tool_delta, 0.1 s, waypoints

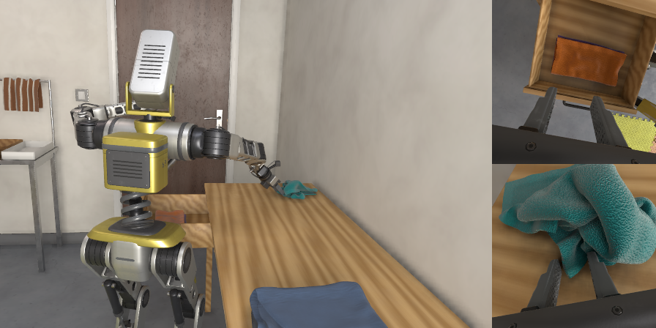R 198 575 1786, 61 71 36, 51 0 -86, 35. L -382 367 1678, 17 99 2, 15 0 -99, 45. Base. Camera 1363, 1 24 97, 100 -5 0

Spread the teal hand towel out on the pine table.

R500500499500500500465 L500500501500499500500 B500500500
